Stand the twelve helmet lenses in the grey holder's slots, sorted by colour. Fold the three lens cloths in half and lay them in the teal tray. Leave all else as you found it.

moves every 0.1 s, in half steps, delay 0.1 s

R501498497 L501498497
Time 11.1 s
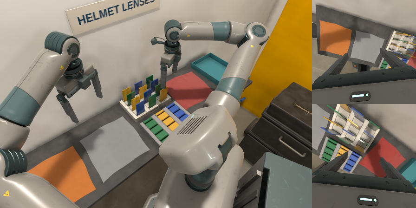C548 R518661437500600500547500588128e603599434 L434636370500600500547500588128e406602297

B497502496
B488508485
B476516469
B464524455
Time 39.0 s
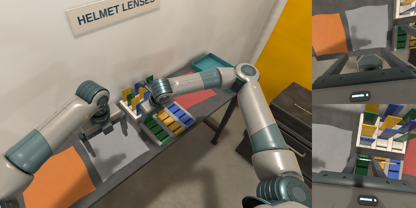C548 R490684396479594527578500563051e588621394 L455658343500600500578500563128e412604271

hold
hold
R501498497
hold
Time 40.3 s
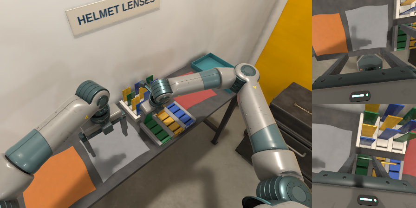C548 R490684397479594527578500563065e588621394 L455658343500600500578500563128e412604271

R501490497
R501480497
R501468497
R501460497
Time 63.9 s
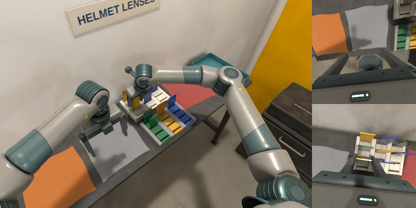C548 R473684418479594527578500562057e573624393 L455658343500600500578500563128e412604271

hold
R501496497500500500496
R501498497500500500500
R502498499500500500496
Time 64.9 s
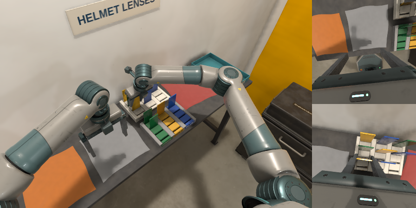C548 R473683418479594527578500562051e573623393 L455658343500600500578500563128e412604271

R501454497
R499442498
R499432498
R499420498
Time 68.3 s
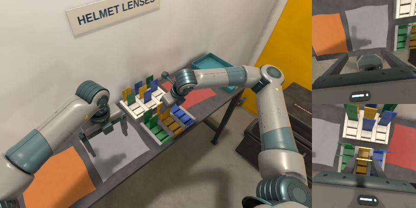C548 R513676401479594527578500562051e611622392 L455658343500600500578500563128e412604271

R499512498
R499512498
R499512498
R498512496
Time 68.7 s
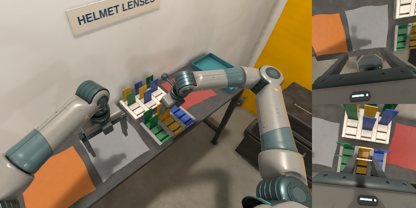C548 R513679401479594527578500562051e611623392 L455658343500600500578500563128e412604271

R498512496
R499512498
R499512498
R501512497
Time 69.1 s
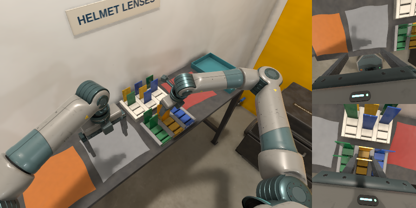C548 R513681401479594527578500562051e611624392 L455658343500600500578500563128e412604271

R501512497
R499512498
R499508498e498500501
hold
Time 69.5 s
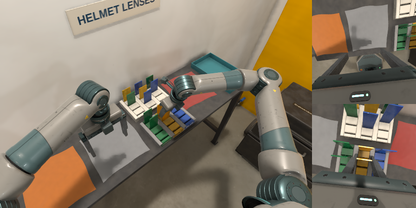C548 R513683401479594527578500562051e611625392 L455658343500600500578500563128e412604271

R499498498
hold
hold
hold
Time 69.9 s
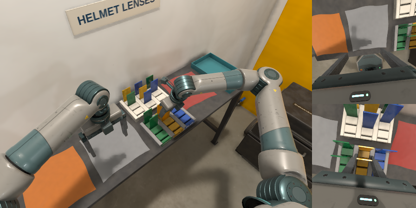C548 R513683401479594527578500562051e611624392 L455658343500600500578500563128e412604271

hold
hold
R501498497500500500514
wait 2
R498496496
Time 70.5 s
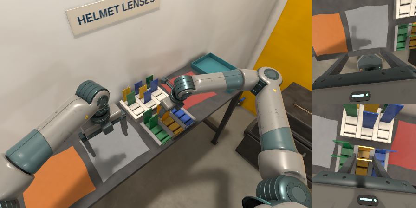C548 R513684401479594527578500562065e611624392 L455658343500600500578500563128e412604271

hold
hold
hold
R501490497
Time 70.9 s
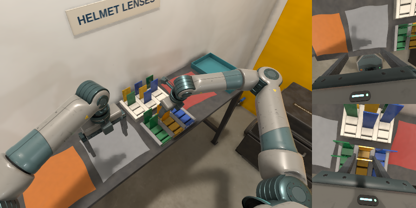C548 R512683401479594527578500562065e611624392 L455658343500600500578500563128e412604271

R501482497
R501470497
R499462498
R499454498
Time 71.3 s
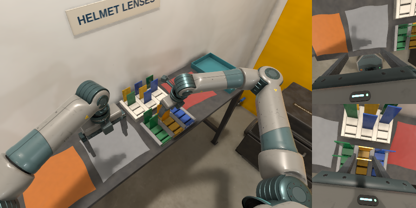C548 R513680401479594527578500562065e611623392 L455658343500600500578500563128e412604271

R498446496501498502500
R497436499
R492432506
R480442524
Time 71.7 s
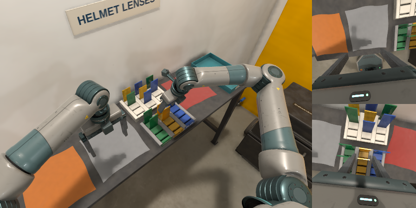C548 R512670401478594527578501563065e611619391 L455658343500600500578500563128e412604271

R463458542
R453476557
R447488564
R446496567
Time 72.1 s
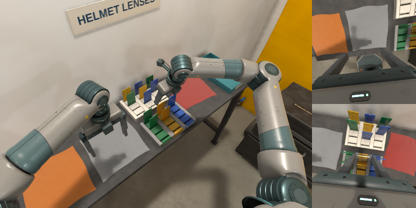C548 R505665410478594526578501563065e604617392 L455658343500600500578500563128e412604271

R446496567
R446496567
R446498567
R447506564
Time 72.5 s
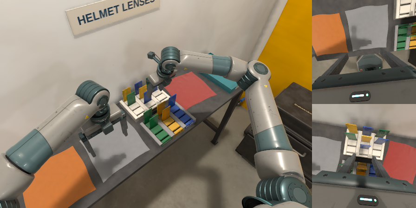C548 R496665421478594526578501563065e594617393 L455658343500600500578500563128e412604271

R450516561
R462536544
R477552527
R491562510
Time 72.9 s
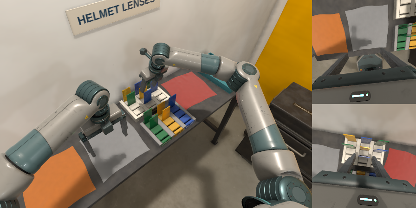C548 R489670430478594526578501563065e586620394 L455658343500600500578500563128e412604271

R498558501e495524504
R501552497
R499544498
R499534498
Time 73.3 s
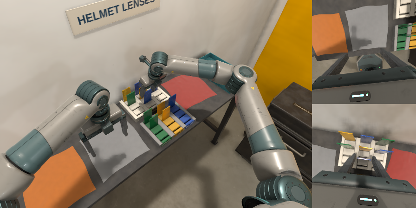C548 R489680431478594527578500563065e587624394 L455658343500600500578500563128e412604271

R499526498
R500514496
R500506496
hold
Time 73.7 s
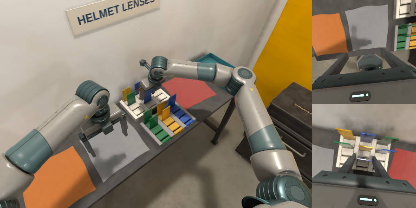C548 R489683430478594527578500563065e587626395 L455658343500600500578500563128e412604271

hold
hold
R499498498502500499496
hold
R501496497500500500496
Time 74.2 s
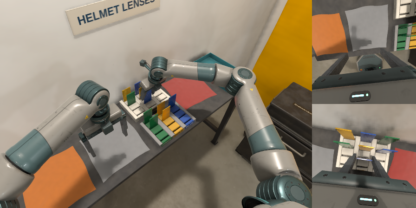C548 R489684431478594527578500563061e587626395 L455658343500600500578500563128e412604271

R501496497
R501496497500500500496
hold
R499498498500500500496
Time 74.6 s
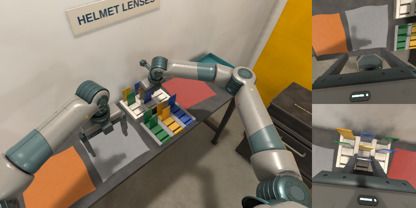C548 R489683431478594527578500563053e587626395 L455658343500600500578500563128e412604271

hold
R499498498500500500496
hold
hold
hold
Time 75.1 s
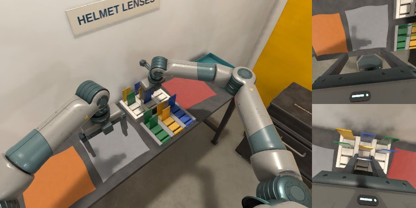C548 R489683431478594527578500563051e587626395 L455658343500600500578500563128e412604271

R501488497
R501478497
R500464496
R500454496
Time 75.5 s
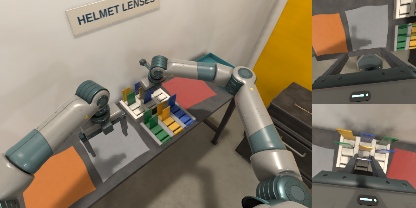C548 R489681431478594527578500563051e587625394 L455658343500600500578500563128e412604271

R498442496
R499432498
R499420498500502500500
R501410497
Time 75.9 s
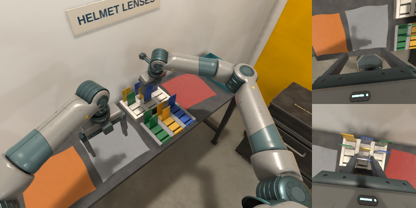C548 R489671431478594527578500563051e586620394 L455658343500600500578500563128e412604271

R503398497
R506392493
R528402484502500499500
R553422471
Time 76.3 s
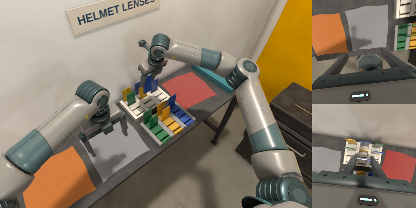C548 R490654430478594527578500562051e585612392 L455658343500600500578500563128e412604271

R581452461
R599474456
R607492450e600506494
R609498449e602504489
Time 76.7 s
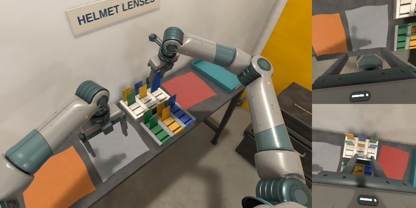C548 R505648423478593528578500562051e600611391 L455658343500600500578500563128e412604271

R608500447
R604506449
R593526454
R578550463
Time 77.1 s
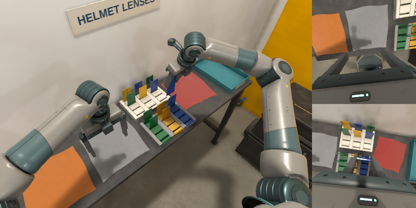C548 R522649416478593528578500562051e617613388 L455658343500600500578500563128e412604271

R548576475
R525586487
R506584493
R501576497
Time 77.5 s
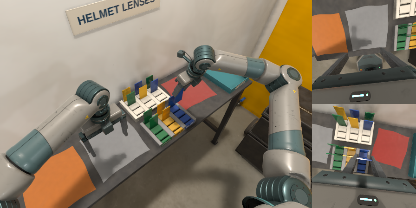C548 R528663413479594528578500562051e625620388 L455658343500600500578500563128e412604271

R498564496
R501554497
R500542496
R501532497e504510500
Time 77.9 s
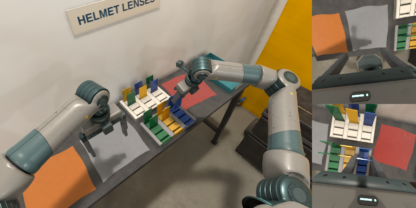C548 R528673413479594528578500562051e626624388 L455658343500600500578500563128e412604271

hold
hold
hold
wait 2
R499500498
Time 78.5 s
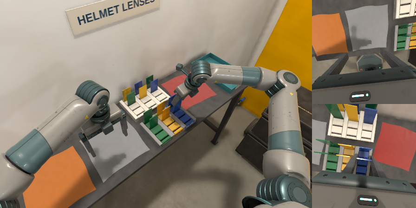C548 R528675413478594527578500562051e627625388 L455658343500600500578500563128e412604271

R499504498
R499508498
R501510497
R501512497
R500512496
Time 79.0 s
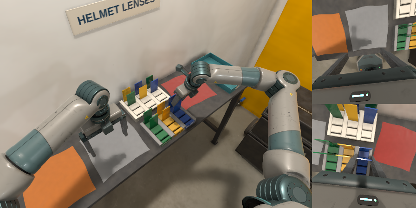C548 R528677413479594527578500562051e627625388 L455658343500600500578500563128e412604271

R498512496
R498512496
R499512498
R501512497
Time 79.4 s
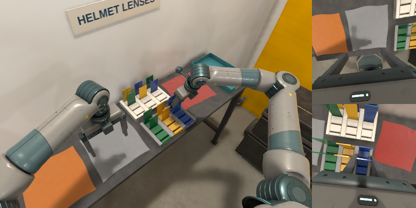C548 R528680413479594527578500562051e627627388 L455658343500600500578500563128e412604271

R501512497
R501512497
R499512498
R499512498
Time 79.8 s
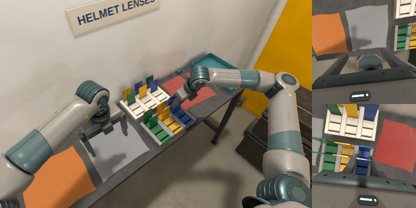C548 R528682413479594527578500562051e627628388 L455658343500600500578500563128e412604271

R499510498
R499506498
R499498498
hold
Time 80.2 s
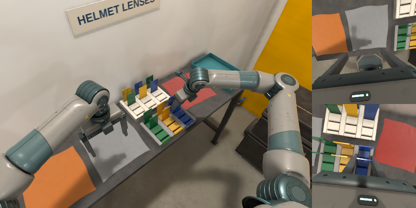C548 R528683413478594528578500562051e627628388 L455658343500600500578500563128e412604271

hold
hold
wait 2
R499498498500500500514
hold
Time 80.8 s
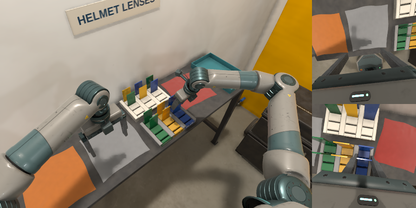C548 R528683413479594527578500562051e627628388 L455658343500600500578500563128e412604271

hold
hold
hold
hold
R501488497
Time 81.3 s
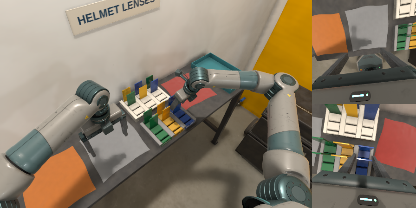C548 R528684413479594527578500562065e627628388 L455658343500600500578500563128e412604271

R501480497
R501468497
R498460496
R498450496
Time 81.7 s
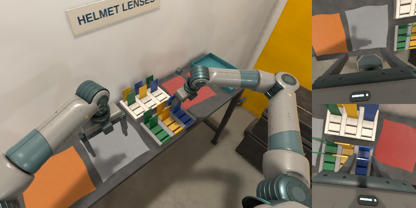C548 R528680413478594527578500562065e627627388 L455658343500600500578500563128e412604271

R498442496
R494434502
R489430511
R475444528499500498500
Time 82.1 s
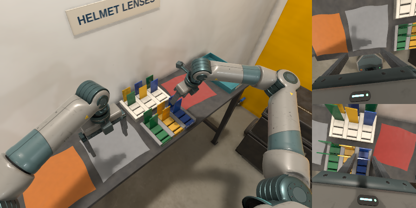C548 R528670414478594527578500562065e625623388 L455658343500600500578500563128e412604271

R461460547
R450480561e435482517
R444492567
R445496569
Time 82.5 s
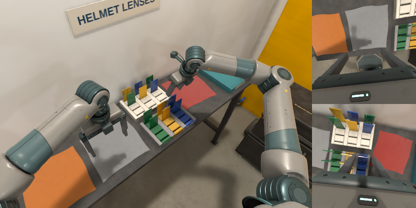C548 R520665423479594526578500562065e616620390 L455658343500600500578500563128e412604271

R444496567
R445498569
R443498570
R443498570
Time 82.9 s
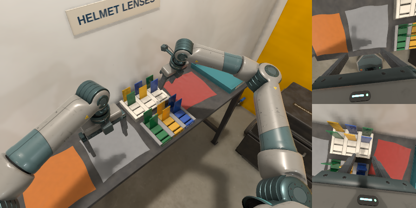C548 R511665435479594526578500562065e604619393 L455658343500600500578500563128e412604271

R442498568
R444502567
R447512564
R460532550
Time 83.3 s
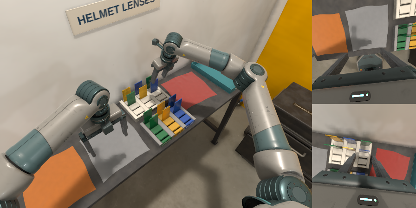C548 R502666447479594526578500562065e591620394 L455658343500600500578500563128e412604271

R473552533
R487562516
R495562504
R499554498
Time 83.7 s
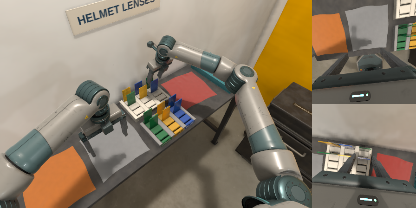C548 R498675451479594526578500562065e587624394 L455658343500600500578500563128e412604271

R501546497
R501536497
R501528497
hold
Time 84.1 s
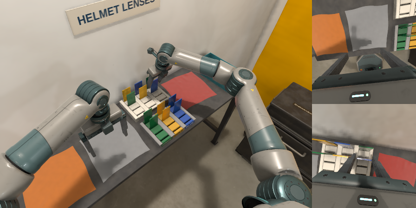C548 R498682451479594527578500562065e588628395 L455658343500600500578500563128e412604271

R499506498
hold
hold
hold
R500496496500500500496
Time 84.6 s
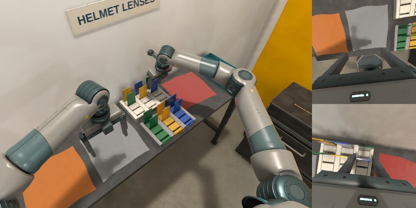C548 R498684451479594527578500562065e588628395 L455658343500600500578500563128e412604271

hold
R500496496500500500496
hold
R501496497500500500496
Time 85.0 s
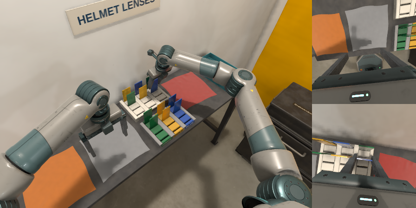C548 R498683451479594527578500562057e588628395 L455658343500600500578500563128e412604271

hold
R499498498500500500496
hold
R498498496500500500496
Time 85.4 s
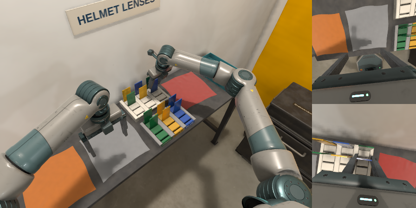C548 R498683451479594527578500562051e588628395 L455658343500600500578500563128e412604271

hold
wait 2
R501490497
R501480497
R501466497
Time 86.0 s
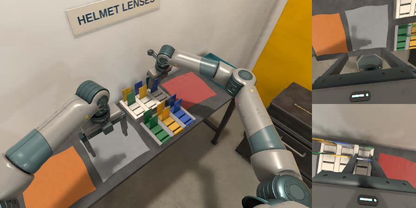C548 R498683451479594526578500562051e588628395 L455658343500600500578500563128e412604271

R498454496
R498442496
R500434496e487466495
R501422497
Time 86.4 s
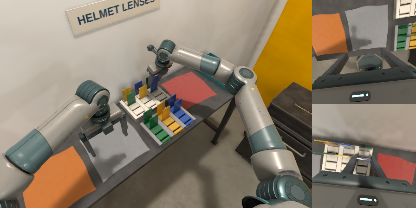C548 R498674451479594526578500562051e587624394 L455658343500600500578500563128e412604271

R501412497
R500402496
R501396493
R516402476
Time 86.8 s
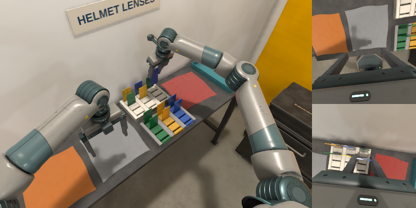C548 R498659451479594526578500562051e585616393 L455658343500600500578500563128e412604271

R531414456
R551444435502500499500
R563470419
R571490411
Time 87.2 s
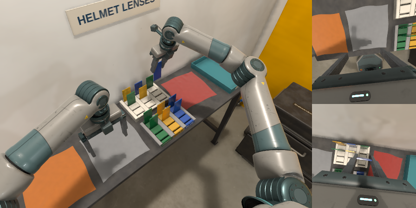C548 R505648442479594528578499562051e594611392 L455658343500600500578500563128e412604271

R571498407
R571500407e587506489
R570500405e583504486
R572500404
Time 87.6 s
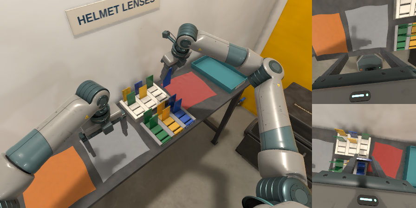C548 R517648428479594528578499562051e610612390 L455658343500600500578500563128e412604271

R573502406
R573502406
R570506409
R559528420
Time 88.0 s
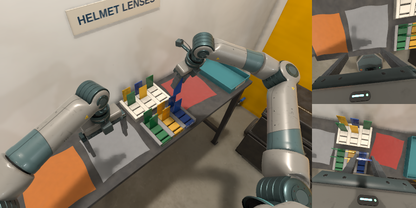C548 R529649413479594528578499562051e623614387 L455658343500600500578500563128e412604271

R545556437
R527578460e538534492
R513588479e526532495
R505582491
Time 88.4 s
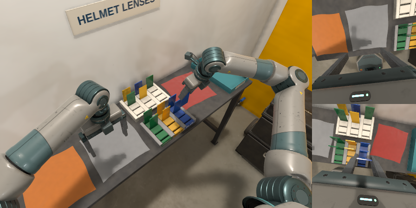C548 R535660405479594527578499562051e631619385 L455658343500600500578500563128e412604271

R500574496
R499562498
R499552498
R501540497
